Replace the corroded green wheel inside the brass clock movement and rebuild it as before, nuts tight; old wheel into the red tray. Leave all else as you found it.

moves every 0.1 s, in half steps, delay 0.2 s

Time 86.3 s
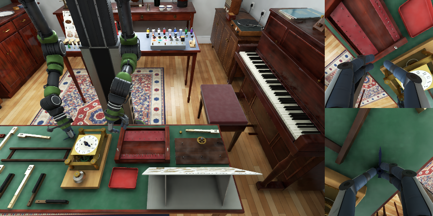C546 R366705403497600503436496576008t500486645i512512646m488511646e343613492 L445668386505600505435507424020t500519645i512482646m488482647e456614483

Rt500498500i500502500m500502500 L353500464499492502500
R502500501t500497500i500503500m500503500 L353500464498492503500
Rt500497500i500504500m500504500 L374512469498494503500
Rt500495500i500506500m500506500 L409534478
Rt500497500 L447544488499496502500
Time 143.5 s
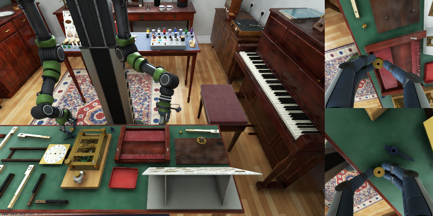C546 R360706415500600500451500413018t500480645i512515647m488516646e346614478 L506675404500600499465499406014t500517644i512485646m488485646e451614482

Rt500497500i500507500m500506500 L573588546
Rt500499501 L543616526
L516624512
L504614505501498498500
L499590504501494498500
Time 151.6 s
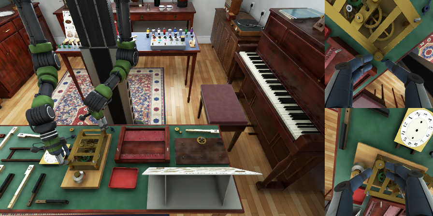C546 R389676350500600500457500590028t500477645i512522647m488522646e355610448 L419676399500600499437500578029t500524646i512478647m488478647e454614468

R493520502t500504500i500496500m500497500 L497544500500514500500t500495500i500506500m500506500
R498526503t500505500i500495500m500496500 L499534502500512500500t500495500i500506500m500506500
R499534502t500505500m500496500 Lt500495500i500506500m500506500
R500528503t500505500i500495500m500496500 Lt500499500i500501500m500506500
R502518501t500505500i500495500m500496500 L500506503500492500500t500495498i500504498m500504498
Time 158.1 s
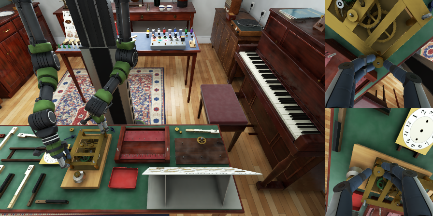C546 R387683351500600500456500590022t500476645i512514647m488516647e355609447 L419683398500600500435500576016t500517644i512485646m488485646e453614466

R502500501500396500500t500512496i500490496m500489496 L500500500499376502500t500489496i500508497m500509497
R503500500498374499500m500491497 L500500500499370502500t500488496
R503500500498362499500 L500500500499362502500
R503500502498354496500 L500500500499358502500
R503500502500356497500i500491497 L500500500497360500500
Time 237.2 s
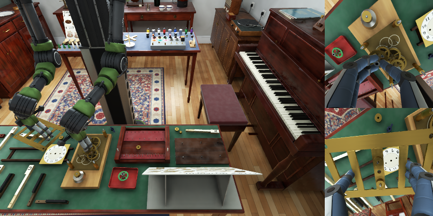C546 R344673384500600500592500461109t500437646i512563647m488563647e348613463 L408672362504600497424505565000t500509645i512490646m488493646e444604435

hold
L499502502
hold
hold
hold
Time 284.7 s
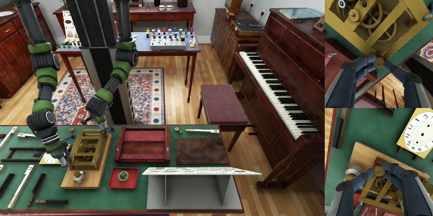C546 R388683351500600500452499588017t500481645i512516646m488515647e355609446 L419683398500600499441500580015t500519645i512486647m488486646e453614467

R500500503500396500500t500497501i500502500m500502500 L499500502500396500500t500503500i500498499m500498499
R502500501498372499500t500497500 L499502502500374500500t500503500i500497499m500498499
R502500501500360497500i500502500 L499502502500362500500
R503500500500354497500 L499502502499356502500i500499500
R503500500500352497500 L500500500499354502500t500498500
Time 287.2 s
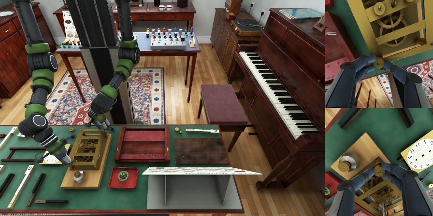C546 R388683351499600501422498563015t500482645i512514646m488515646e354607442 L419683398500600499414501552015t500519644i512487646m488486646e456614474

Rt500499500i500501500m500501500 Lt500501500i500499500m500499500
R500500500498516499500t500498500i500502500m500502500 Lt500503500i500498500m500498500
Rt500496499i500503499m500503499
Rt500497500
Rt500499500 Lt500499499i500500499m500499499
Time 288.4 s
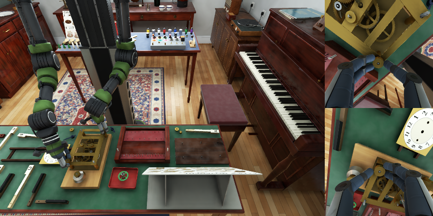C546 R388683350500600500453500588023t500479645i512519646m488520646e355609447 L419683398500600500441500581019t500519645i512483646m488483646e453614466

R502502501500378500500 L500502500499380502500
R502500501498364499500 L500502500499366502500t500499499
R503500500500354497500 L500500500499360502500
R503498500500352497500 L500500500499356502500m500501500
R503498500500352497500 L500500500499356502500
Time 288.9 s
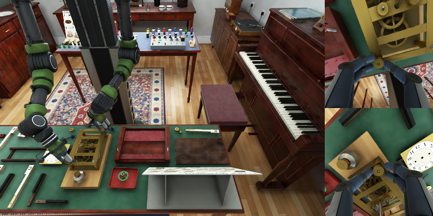C546 R388684351498600501409498542025t500478645i512521646m488520646e354607440 L419683398501600500404501529019t500519645i512484646m488482646e456614476

R502498501500358497500 L500500500497360500500
R500500503501366498500 L500500503497370500500t500498499
R502498504501382498500t500504500i500496500m500496500 L499500502496386502500t500503501i500504500m500503501
R502498504503420500500 L497500500496422502500
Rt500504500m500496500 L497500500i500504500m500503500
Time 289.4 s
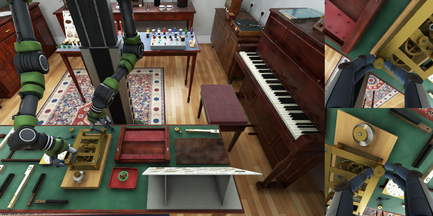C546 R388683351499600499415499447025t500478645i512521646m488520646e357596421 L419683398502600501422502437019t500520644i512484646m488483646e461613489

R500500503t500499500i500496500m500496500 Li500501500m500501500
R499500502500504500500t500501500i500501501m500499500 L497500500499504502500t500497499i500503499m500503499
R499502502500540500500t500504499i500498500m500497499 L496502502500538500500t500493498i500505498m500506498
R499502502500576500500t500508497i500495498m500494497 L496502502500574500500t500491497i500507497m500508497
R500502500500608500500t500510497i500493498m500492497 L496500502500606500500
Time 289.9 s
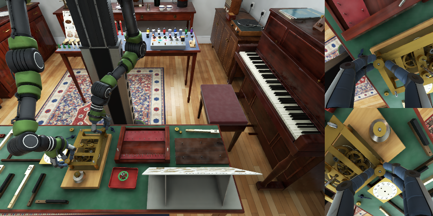C546 R388683351500600500438500421020t500480645i512518647m488518647e360588413 L419683398500600500447500415020t500522645i512486647m488483647e463613491

R500502500498626499500t500508497 L496500502499626502500t500495499i500505498m500504498
R500500500498638499500t500508497m500492497 L496500502500638503500m500504499
R500500500500644497500m500493498 L496500502500644503500
R500500500500648497500 L496500502500646503500m500502500
R500500500498648499500 L498500503500646503500
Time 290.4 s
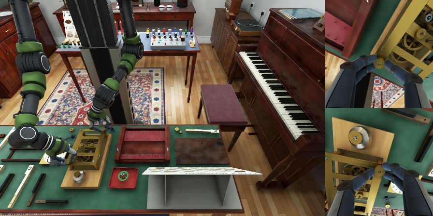C546 R388683351499600500402499478016t500483645i512515646m488516646e355600428 L419683398501600500406501466016t500520644i512487646m488486646e459614486

R499500502497642498500 L498500503500640503500
R499500502496632499500 L499500504502630501500t500495498i500507498m500504498
R499500502496616499500 L499500504502614501500t500494498i500508498m500505498
R500500500496580499500 L499500504503578500500t500493497
R500500500497534500500t500506498i500497499m500496499 L498500503503534500500t500495498i500506498m500503499
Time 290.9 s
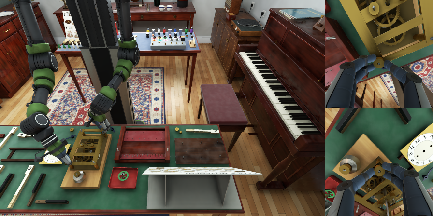C546 R388683351499600501428499570015t500483645i512515646m488515646e354608444 L419683398500600499419501559016t500519644i512486646m488486646e455614471

R500500503497476500500t500502500i500499500m500499500 L498500503500476500500t500499500i500502499m500501500
R500500503500430500500t500499500i500501500m500501500 L499500502500430500500t500502501i500499500m500499500
R500500503500396500500t500497500i500502500m500502500 L499500502500396500500t500503501i500498500m500498500
R500502503500374500500i500503500m500503500 L499500502500374500500t500503500
R502502501498360499500i500502500 L499502502500362500500
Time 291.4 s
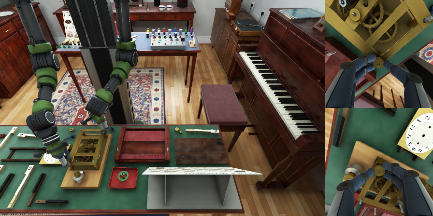C546 R388683351499600500442499581017t500481645i512516646m488516646e354609446 L419683398500600500431500573017t500519645i512485647m488485647e454614468

R502500501500354497500 L499502502499354502500i500499499
R503498500500352497500 L500500500499352502500t500498499
R502498501500352497500 L500500500498352503500t500497500
R502498501500358497500 L498498499498358503500
R500500503502366497500 L498500499496368502500i500499500m500499499
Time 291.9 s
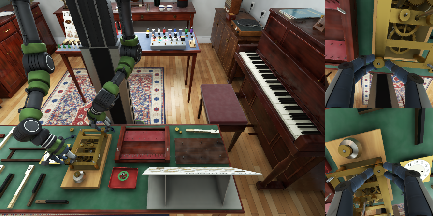C546 R388684351498600500400498503022t500479645i512518646m488519646e354603433 L419683398502600501400502491022t500522644i512483646m488483646e458614482

R500498503501382498500t500504500i500496500m500495500 L498498499496384502500t500502501i500504501m500505500
R500498503503418500500 L497498498494420501500i500504501
Rt500501500i500496500 Lm500504500
Ri500499500m500499500 L496500499496484502500i500506500m500499500
R500500503500506500500t500504499i500496499m500497499 L497500500499504502500t500497499i500503499m500503499
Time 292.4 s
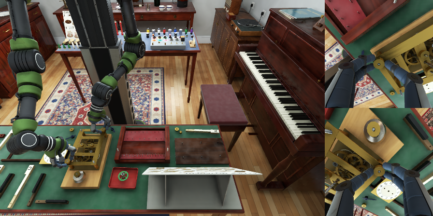C546 R388683351500600499433500425019t500481645i512517647m488517647e359590414 L419683398501600501442502419020t500522645i512485647m488485647e462613490

R502502501500540500500t500508497i500493497m500494497 L496502502500540500500t500493498i500505498m500506498
R502502501500576500500t500509497i500492497m500492497 L496502502500574500500t500490497i500508496m500510497
R500502500498606499500i500492497 L497500500500606500500t500491497
R500500500498628499500m500491497 L496500502499626502500t500495498i500505498m500505498
R499500502498640499500t500508498 L496500502499638504500
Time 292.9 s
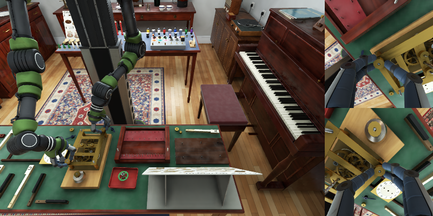C546 R388683351500600500426500432016t500482644i512515646m488517647e359592416 L419683398501600501435501424016t500520645i512487647m488486647e462613490

R500500500500646497500 L496500502499644504500i500504499
R502500501500646497500 L496500502500646503500t500495499m500503499
R500500500498646499500 L498498503500646503500
R500500500498642499500 L499498502502640501500
R499500502497634498500 L500500503502630501500t500495498i500507497m500505498
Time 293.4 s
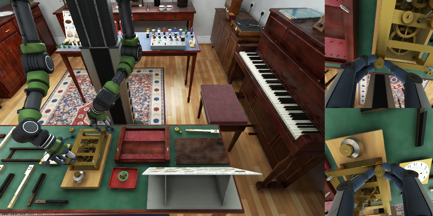C546 R388683351499600500400499508016t500482645i512514646m488516647e354605435 L419683398501600500400501495015t500519644i512487647m488487646e457614480

R500500500496616499500 L499500504502614501500t500494498i500508497m500506498
R502500501496578499500 L499500504502578501500t500493498
R502500501497534500500t500506498i500496499m500494498 L498500503503534500500t500496499i500505498m500503499
R502500501498476499500t500502500i500499500m500498500 L498500503501476498500t500499500i500501500m500501500
R500500503500430500500t500499500i500501500m500501500 L499500502500430500500t500501500i500499500m500499500
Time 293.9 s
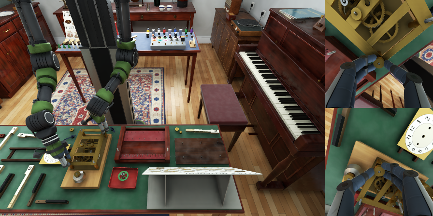C546 R388683351500600501450499586016t500482645i512514646m488516646e355609446 L419683398500600499438500579015t500519645i512486647m488487646e453614467

R500500503500396500500t500497500i500502500m500502500 L499500502500396500500t500503500i500498500m500498500
R502502504500374500500t500497500i500503500m500503500 L499500502500374500500t500504500i500497500m500498500
R503502502498360499500 L499502502500362500500
R503500500500354497500m500502500 L499502502499356502500t500501500m500499499
R503500500500352497500m500502500 L500500500499352502500t500498500m500500499
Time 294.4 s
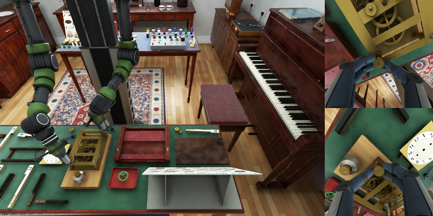C546 R388683351499600501419498559021t500479645i512517647m488518647e354608443 L419683398501600500412501548021t500521645i512484647m488483647e455614472

R502500501500352497500 L500500500499352502500i500497500m500497500
R500500503500358497500i500501500 L498500499496358502500m500497500
R500498503501366498500 L498500499496368502500t500499500
R502498504501384498500t500505500i500495500m500494500 L498498499496386502500t500501500i500506499m500505500
R500496503503420500500 L497498498495422504500m500505500
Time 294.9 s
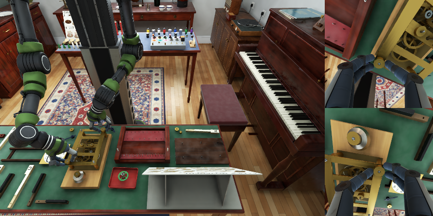C546 R388684351499600499407499463024t500479645i512519647m488520647e356599425 L419684398502600502412502453023t500522645i512481647m488481647e460613487

R500498503503456500500 L497500500496456502500
R500500503t500501500i500498500m500499500 L496500502497484500500i500505500m500501500
R502500501500504500500t500504498i500495498m500497498 L496500502497504500500t500498500i500501500m500502499
R502502501500540500500t500508497i500492497m500494497 L498500503500540500500t500495499i500503499m500505499
R500502500500576500500t500510496i500490496m500491497 L498502503500574500500t500492497i500506497m500508497
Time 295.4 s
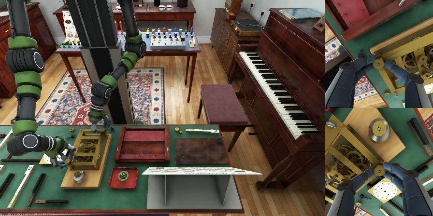C546 R388683351500600500438500421018t500481646i512517648m488517647e360588412 L419683398500600500447501415021t500522645i512485647m488483647e463613490

R500500500500608500500 L497500500500604500500t500492497i500507497
R500500500498628499500 L497500500499624502500t500495499i500505499m500504499
R500500500498640499500 L497500500500638503500i500504499
R500500500498644499500m500493497 L496500502500644503500
R500500500500646497500 L496500502500646503500
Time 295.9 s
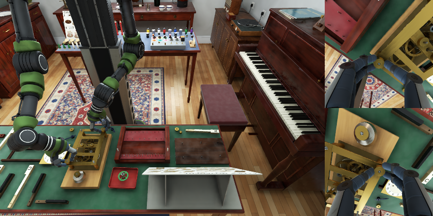C546 R388683351499600500408499460016t500482645i512516647m488516647e356598423 L419683398502600500414502449016t500519644i512487646m488486646e460613488

R499500502500646497500 L498500503500646503500
R499500502497642498500 L498500503500640503500
R499500502497634498500 L499500504502632501500t500495498i500506498m500504498
R500500500496616499500t500507498i500495498m500496499 L499500504502614501500t500496499i500505499m500503499
R502500501496578499500t500502500i500499500m500499500 L499500504503578500500t500499500i500501500m500501500
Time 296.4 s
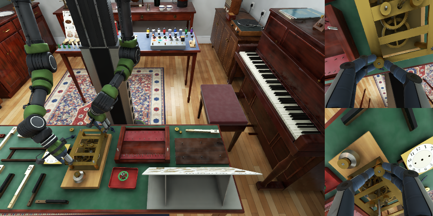C546 R388684351499600501417498555016t500482645i512515647m488515646e354607442 L419683398500600499410501543016t500519645i512486646m488486646e456614474

Rt500499500i500501500m500501500 Lt500501500i500499500m500499500
R502500501498516499500t500498500i500502500m500502500 Lt500503500i500498500m500498500
Rt500497500i500503500m500502500 L499502502500504500500t500504500i500498500m500497500
Lt500502500i500499499
Rt500499500 Lt500499500
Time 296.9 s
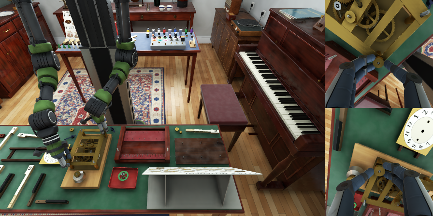C546 R388683350500600500455500590020t500480646i512517647m488518647e355609447 L419683399500600500443500582019t500520645i512483647m488484647e453614466

Ri500502500m500502500
Lt500498500
hold
R499500502500492500500 L499500502500492500500
R499500504502460501500 L499500502500462500500
R500500503500426500500 L499502502500426500500
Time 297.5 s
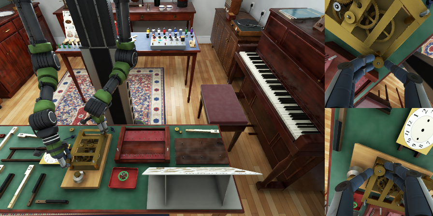C546 R388683350500600500456500590025t500479646i512521647m488520647e355609447 L419683398500600500444500583021t500520645i512483646m488482647e453614466

R500502503500394500500 L500502500500396500500
R502500501498374499500 L499502502500376500500i500498500m500499499
R502500501498360499500 L499500502499364502500
R503500500498354499500 L500500500499358502500m500499500
R503500500500352497500 L500500500499356502500
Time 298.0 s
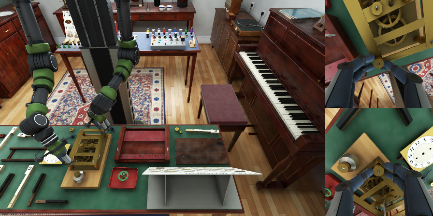C546 R388684351499600501414499551025t500478645i512521647m488520647e354608443 L418683398501600500408501538021t500520645i512482646m488482646e455614472

R502500501500352497500 L500500500499356502500t500501500i500498500m500498500
R500500503502358497500t500499500 L500502500497360500500
R500500503501366498500 L499502502497370500500i500499500
R502498504501384498500t500504500i500494499m500494499 L497500500496386502500t500496500i500504500m500504500
R502498504501420498500 L496498499495422504500t500501500
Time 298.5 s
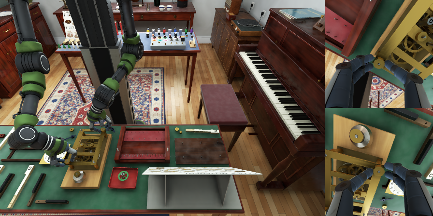C546 R388684351499600499411499455025t500478645i512521647m488520647e356598425 L419684398502600501417502444024t500521645i512479646m488480646e460613487

Rt500505500i500494500m500494500 Li500504500
R500500503t500505500i500495500m500495500 Lt500502500i500504500m500504500
R500500503500504500500t500502499i500498499m500498499 L499500502500504500500i500504500m500499500
R500502500500540500500t500505498i500495498m500495498 L500502503501538498500t500499500i500501500m500502500
R500502500500576500500t500508496i500492496m500493496 L499502502501574498500t500495499i500503499m500504499
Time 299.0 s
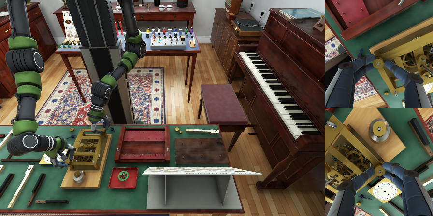C546 R388683351500600500438500421017t500482646i512517647m488516647e360589413 L419683398500600500447500415022t500522645i512483647m488483647e463613491

R500502500500606500500m500492497 L499502502500604500500t500492498i500506498m500507498
R500500500500626500500t500505498i500496498m500495498 L496500502499626502500i500505498
R500500500498638499500i500497499m500496499 L496500502498638503500
R500498500500646497500t500507498i500496499 L496500502499644504500t500493498i500504499m500504499
R500500500500648497500t500506498i500497499 L498500503500646503500t500495499i500503499
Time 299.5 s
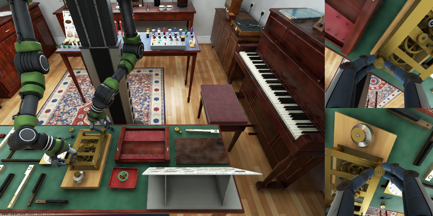C546 R388684351499600500405499469015t500482645i512515646m488515646e356598423 L419683398502600501410502457016t500519645i512486646m488486646e460613488

R500500500498648499500t500507498i500496499m500495499 L499500502500646503500
R500500500498642499500t500508497i500495498m500494498 L500500503502640501500i500504499
R499500502496632499500t500509497 L500500503502630501500
R500498500496616499500 L499500504502614501500t500494498
R500498500496578499500 L499500504502578501500t500495498
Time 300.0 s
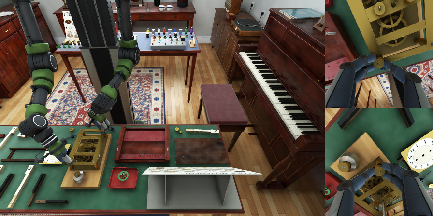C546 R388684351499600502422498563015t500482645i512515646m488515646e354607441 L419683398500600499414501552016t500519645i512486646m488486646e456614474

R500500500497534500500t500506498i500497499m500496499 L499500504503534500500t500496499i500503499m500502499
R500500503497476500500t500502500i500499500m500499500 L499500502501476498500t500499500i500501500m500501500
R500500503500430500500t500499500i500501500m500501500 L499500502500432500500t500501500i500499500m500499500
R500500503500396500500t500497500i500502500m500502500 L499502502500396500500t500503500i500498500m500498500
R500500503500374500500t500497500i500503500m500503500 L499502502500376500500t500503500i500497500m500498500
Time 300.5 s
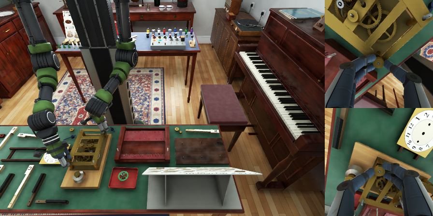C546 R388684351499600500447500585016t500482645i512516646m488515647e355609447 L419683398500600500435500576017t500519645i512485647m488485647e453614466

R502500501498360499500 L499502502500362500500
R503500502500354497500 L499500502499356502500
R502500501500352497500 L500500500499354502500t500499500
R502500501500352497500 L500500500499354502500i500497500m500497500
R502500501500358497500t500500499 L498500499496360502500t500499500
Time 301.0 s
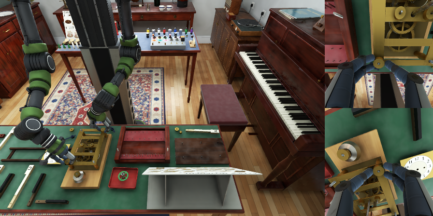C546 R388684351498600500401498513023t500479645i512519646m488518647e354605437 L419684398501600501400501500022t500522645i512482647m488483647e457614479

R500500503502366497500 L498500499496370502500
R502500504503382500500t500504500i500496500m500495500 L497500500496386502500t500501500i500505500m500506500
R502498504503420500500t500503501 L496498499496422502500i500505500m500506500
Ri500496500m500495500 Li500505500
R500500503t500499500i500500501m500499499 Li500505500m500501500
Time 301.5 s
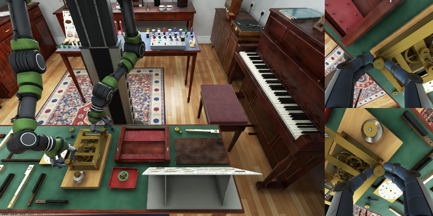C546 R388684351500600499430499429020t500480645i512517646m488517647e358592417 L419684398501600501438502422023t500522645i512482647m488482647e461613490

R500500503500504500500t500503499i500497499m500496498 L497500500499504502500t500499500i500501500m500503499
R502500501500540500500t500507497i500494497m500493497 L499502502500538500500t500496499i500504498m500506498
R502502501500574500500t500509497i500492497m500491497 L499502502500574500500t500492498i500506497m500508497
R501502498500606500500m500491497 L499500502500604500500t500491497i500508497m500509497
R500500500498626499500t500506498i500494498 L497500500499626502500i500506498
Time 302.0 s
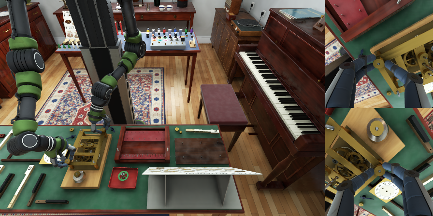C546 R388683351500600500430500428017t500482645i512516646m488516647e359589414 L419684398501600501439501421019t500521645i512485647m488485647e462613490

R500500500498640499500 L497500500499638502500t500492497i500506498m500508497
R500500500498646499500i500496499m500493498 L496500502499646504500m500507498
R500500500500648497500t500508498i500495499 L496500502500646503500
R500500500498648499500t500508497 L498498503500646503500
R500500500497642498500i500495498m500492497 L498498503500640503500
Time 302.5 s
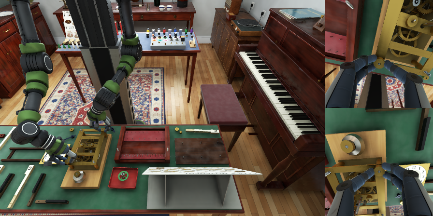C546 R388684351499600500400498508015t500482645i512515646m488515646e355603431 L419684398502600500400502495015t500519644i512487646m488487646e458614483

R500500500497632498500 L498500503503632502500
R500500500497616498500 L499500504503614502500
R500500500497578498500i500497499m500494498 L499498504503578500500
R502500501496534499500t500506498m500495498 L499498504503532500500t500495499i500504499m500505498
R502500501497478500500t500501500i500499500m500498500 L498500503500474500500t500499500i500502500m500502500
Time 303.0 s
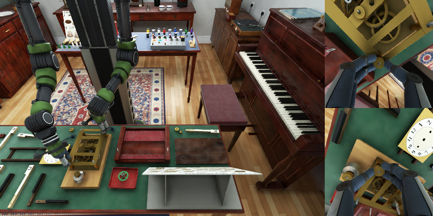C546 R388684351499600501446499584015t500482645i512514646m488515646e354609445 L419684398500600499434500576015t500519644i512487646m488487647e454614468

R500500503500432500500t500498500i500501500m500500499 L498500503500426500500t500501500i500500499m500499500
R500500503500400500500t500497500i500502500m500502500 L499500502500390500500t500503500i500498500m500498500
R500500503500382500500t500497500i500503500m500503500 L499500502500372500500i500498499m500498499
R502500501500374497500t500499500i500502500m500502500 L499502502500364500500t500502500
R503500502500372497500 L497502500499362502500
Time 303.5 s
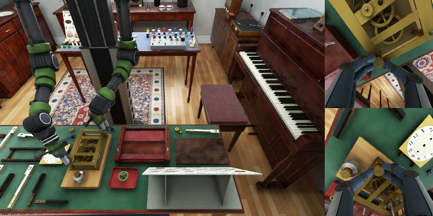C546 R387684351499600500426499567020t500479645i512516646m488516646e354609445 L419683398501600500416501554019t500521644i512484646m488484647e454614470

R502500501500372497500 L497500500499360502500t500499500
R502500501500376497500t500502500i500497500m500497500 L500500500498362503500t500497500
R502500501500406497500t500503500i500495500m500496500 L500500500498366503500
Rm500496500 L500500500496374502500t500502501i500499501m500501500
Rt500499501i500500499m500495500 L497498500496402502500i500503501m500505500
